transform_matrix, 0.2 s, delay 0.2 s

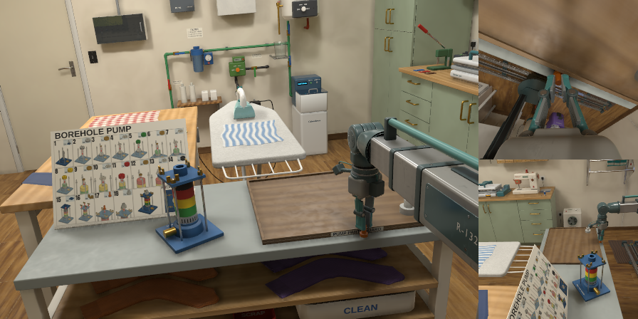R 701 -1 40, 0 0 -100, 46 -89 0, 11. Camera -205 356 581, 94 -5 -35, -9 -99 -8
matrix: 0.886 0.464 -0.001 0.701 0.464 -0.886 -0.003 -0.001 -0.002 0.002 -1.000 0.040; gripper: 0.011

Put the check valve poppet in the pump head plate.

matrix: 0.886 0.464 -0.002 0.701 0.464 -0.886 -0.003 0.003 -0.003 0.001 -1.000 0.079; gripper: 0.007
